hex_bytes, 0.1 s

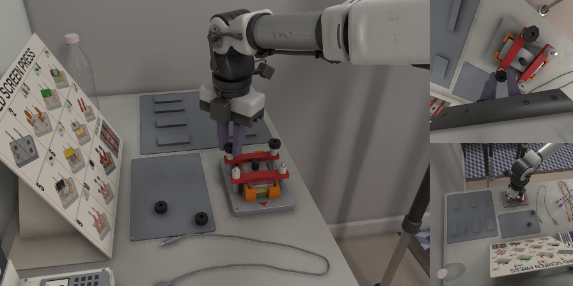R 30 437 620, 0 100 0, 80 0 -60, 21. Base. Camera 1268, 0 57 82, 100 0 0

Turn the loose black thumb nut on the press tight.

8037FB7FE7FB8009C4E5E800800800
